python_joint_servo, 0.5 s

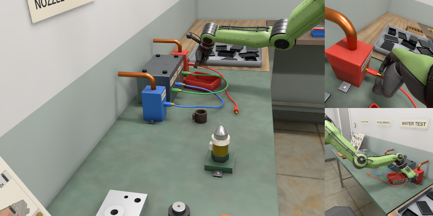R joints 24 38 63 -71 92, 536 -582 901, 32 -1 -95, -11 -99 -2, 8, tips 18 30 106, 18 63 107, 7 44 74, -10 40 65. Torso joints 791. Base. Camera 456 852 1417, 15 -88 -45, -99 -15 -5
arm.servo_j([0.411, 0.662, 1.099, -1.237, 1.603])
arm.gripper.move(0.008)
arm.move_thumb(0.018, 0.030, 0.106)
arm.move_index(0.018, 0.063, 0.107)
arm.move_middle(0.007, 0.044, 0.074)
arm.move_ring(-0.010, 0.040, 0.065)
torso.move(0.791)
base.move(0.000, 0.000, 0.000)

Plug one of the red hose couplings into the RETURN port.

arm.servo_j([0.415, 0.659, 1.100, -1.241, 1.602])
arm.gripper.move(0.000)
arm.move_thumb(0.018, 0.036, 0.106)
arm.move_index(0.019, 0.055, 0.108)
arm.move_middle(0.007, 0.043, 0.074)
arm.move_ring(-0.010, 0.040, 0.067)
